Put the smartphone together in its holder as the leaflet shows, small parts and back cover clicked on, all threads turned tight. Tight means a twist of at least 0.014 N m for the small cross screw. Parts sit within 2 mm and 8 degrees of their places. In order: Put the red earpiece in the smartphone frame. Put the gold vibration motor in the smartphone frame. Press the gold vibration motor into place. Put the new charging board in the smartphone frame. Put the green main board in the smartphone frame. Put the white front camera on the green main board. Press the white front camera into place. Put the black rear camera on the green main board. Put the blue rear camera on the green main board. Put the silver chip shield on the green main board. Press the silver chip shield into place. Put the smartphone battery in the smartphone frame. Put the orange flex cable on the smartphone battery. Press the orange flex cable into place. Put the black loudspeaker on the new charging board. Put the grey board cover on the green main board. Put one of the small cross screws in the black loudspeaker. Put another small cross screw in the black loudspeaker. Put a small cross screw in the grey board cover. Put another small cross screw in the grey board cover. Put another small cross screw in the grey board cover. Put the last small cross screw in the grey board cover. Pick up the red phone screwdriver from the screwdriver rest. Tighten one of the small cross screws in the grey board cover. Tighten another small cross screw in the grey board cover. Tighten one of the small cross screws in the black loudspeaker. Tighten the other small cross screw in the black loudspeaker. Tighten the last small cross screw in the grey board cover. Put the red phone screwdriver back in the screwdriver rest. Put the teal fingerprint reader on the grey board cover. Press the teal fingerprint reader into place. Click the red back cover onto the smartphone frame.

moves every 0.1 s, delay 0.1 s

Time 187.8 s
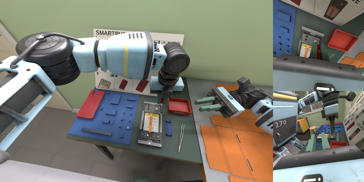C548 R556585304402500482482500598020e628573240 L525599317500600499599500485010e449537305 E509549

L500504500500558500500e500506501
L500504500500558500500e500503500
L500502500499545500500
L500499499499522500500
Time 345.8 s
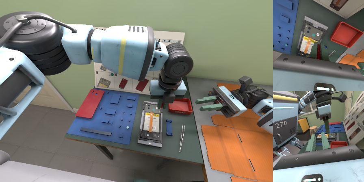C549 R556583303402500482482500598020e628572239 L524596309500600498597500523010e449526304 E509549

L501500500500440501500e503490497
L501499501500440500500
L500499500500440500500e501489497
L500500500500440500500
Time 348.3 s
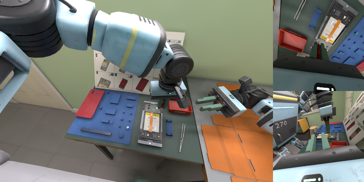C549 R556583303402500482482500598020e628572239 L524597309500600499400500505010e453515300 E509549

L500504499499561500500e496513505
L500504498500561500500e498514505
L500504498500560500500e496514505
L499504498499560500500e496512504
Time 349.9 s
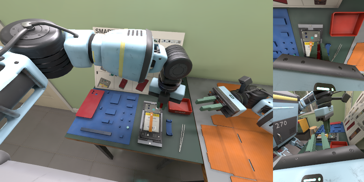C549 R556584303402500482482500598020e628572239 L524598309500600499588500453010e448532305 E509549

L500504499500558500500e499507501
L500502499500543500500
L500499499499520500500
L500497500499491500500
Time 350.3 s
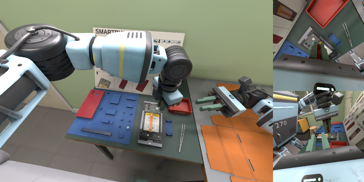C549 R556584303402500482482500598020e628572239 L523597309500600499527499404010e448534305 E509549

L500497500500463500500e500495500
Re501502499 L500499500500447500500
L500500499500444500500
L501498500501443500500
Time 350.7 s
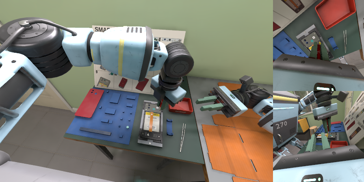C549 R556583303402500482482500598020e628572239 L523595308499600498567499426010e448530304 E509549

L500502499500442501500e502496500
L501499500500441500500
L500499500500440500500e502491498
L500500500500440500500
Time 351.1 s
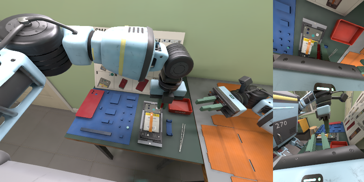C549 R556583303402500482482500598020e628572239 L524596309500600498600500503010e448529304 E509549

L501499500500440500500e502492498
L501499500500440500500
L500499501500440501500e504490497
L499501501499440501500
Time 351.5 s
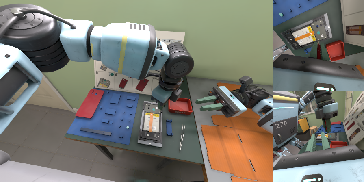C549 R556583303402500482482500598020e628572239 L524596309500600499550501587010e450524303 E509549

L500499501500440500500e501489497
L500500500500440500500
L501499500500441500500e503488496
L500500500500441500500
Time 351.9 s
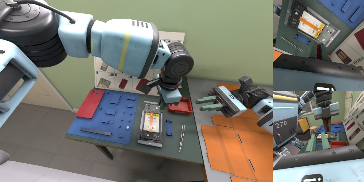C549 R556584303402500482482500598020e628572239 L524596309500600498463502593010e451520302 E509549

L500499501500440500500e504487495
L500500501500440500500
L500499501500440500500e506487494
L500499500500440500500
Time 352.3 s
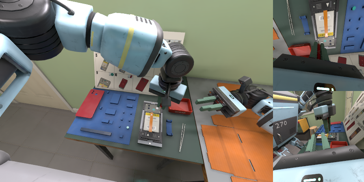C549 R556583303402500482482500598020e628572239 L524596309500600498404501529010e453514299 E509549

L500499500500441500500e507486493
L499500500500452500500
L500500500500475500500
L500500500
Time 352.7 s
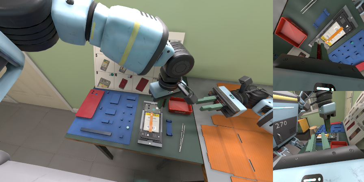C549 R556583303402500482482500598020e628572239 L524596309500600498409500459010e454510297 E509549

hold
L500500500500500500500
L500500500
L500502500
L500506500
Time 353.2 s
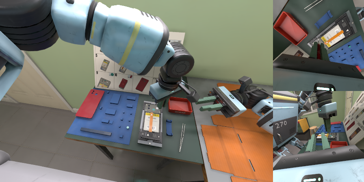C549 R556583303402500482482500598020e628572239 L524596309500600498412499453010e455510297 E509549

L500507500500511500500
L500504500500535500500e498508504
L500503500500553500500e494512506
L500503499500559500500
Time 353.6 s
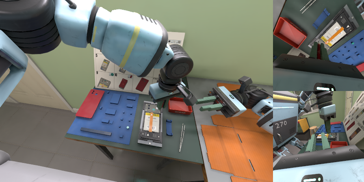C549 R556583303402500482482500598020e628572239 L524597309500600499401500485010e454514299 E509549

L500504499500560500500e495516507
L500504499499561500500e495512505
L500504499499561500500e496513505
L500504499499560500500e496514505
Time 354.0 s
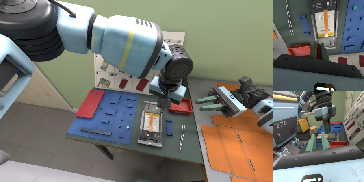C549 R556583303402500482482500598020e628572239 L524597309500600499420501559010e452518301 E509549

L500504499499560500500e496515505
L499504498499561500500e496512504
L499504498500561500500e497513504
L499504498500561500500e499511503
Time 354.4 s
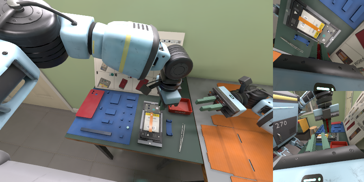C549 R556583303402500482482500598020e628572239 L524597309500600499496501600010e450522302 E509549

L499504499499560501500e497512503
L499504499499560501500e499513503
L499504499499560500500e498511503
L499504499499561500500e498509503
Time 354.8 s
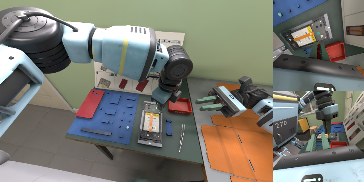C548 R556583303402500482482500598020e628572239 L524597309500600499576501565010e449527304 E509549

L499504499499561500500e498507502
Re500502500 L499504499499560500500e498509502
L499504499499560500500e498511502
L499504499499559500500e499510502
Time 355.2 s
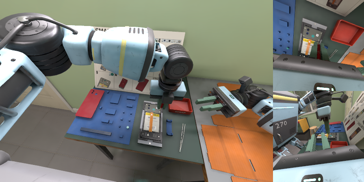C549 R556583303402500482482500598020e628572239 L524597309500600499596500471010e448530304 E509549

Re500499500 L500504499499558500500e499508501
L500504499499558500500e499508501
L500503499499551500500e500506501
L500500500500529500500
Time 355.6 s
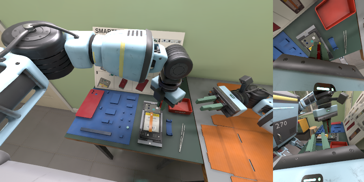C549 R556583303402500482482500598020e628572239 L524597309500600499549499413010e448532305 E509549

L500497499500503500500
L500497500500474500500
L499498500500454500500e500494499
L500499499500447500500
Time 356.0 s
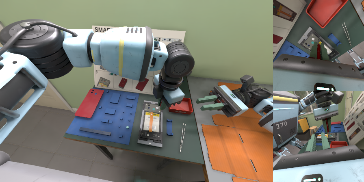C549 R556582303402500482482500598020e628571239 L524595309500600499542499409010e448531304 E509549

L500500499500446500500e501493499
L500501500500446500500
L501498501500446500500e501493499
L500499500500446500500
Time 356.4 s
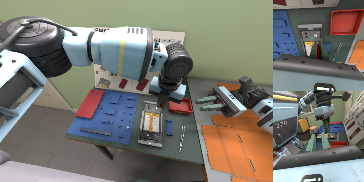C549 R556583303402500482482500598020e628572239 L524596309500600499595500468010e448529304 E509549

L500500499500446501500e502492498
L500500500500446500500
L501499501500453500500e502492498
L500500500500473500500
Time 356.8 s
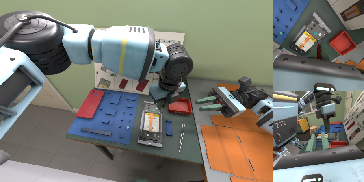C549 R556584303402500482482500598020e628572239 L524596309500600499589501546010e449527304 E509549

L500499500500491500500
hold
L500500500
L500502500
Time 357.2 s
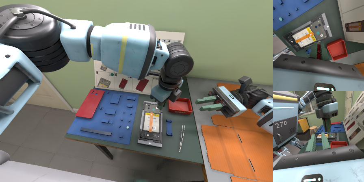C549 R556583303402500482482500598020e628572239 L524596309500600498575501567010e449525303 E509549

L500505500
L500507501500507500500
L500505501500526500500
L500503500501543500500e499505501
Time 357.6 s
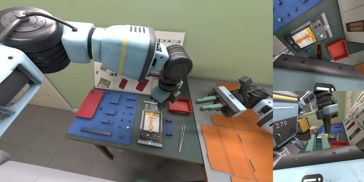C549 R556583303402500482482500598020e628572239 L524597309500600498577501563010e449527304 E509549

L500503500500550500500
L500503500500551500500e499506501
L500503501500552499500
L500504500500552499500
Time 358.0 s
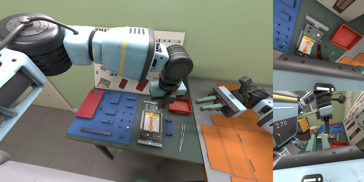C549 R556583303402500482482500598020e628572239 L524597309500600499600500490010e448530304 E509549

L500504500500552500500e499506501
L500504500500552500500e500505501
L500504500500552500500e500506501
L500504500500546500500e498507501
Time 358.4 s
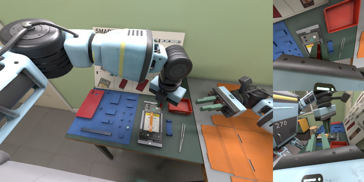C548 R556583303402500482482500598020e628572239 L524596309500600499572499430010e448530305 E509549

L500504500499527500500e500503500
Le500501500
hold
hold
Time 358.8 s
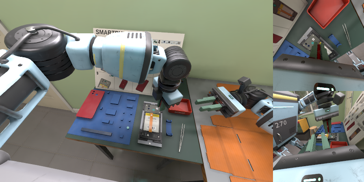C548 R556584303402500482482500598020e628572239 L524597309500600499537498407010e448532305 E509549

L499498499
L500492499500499500500
L501487499500493500500
L501486498500486500500
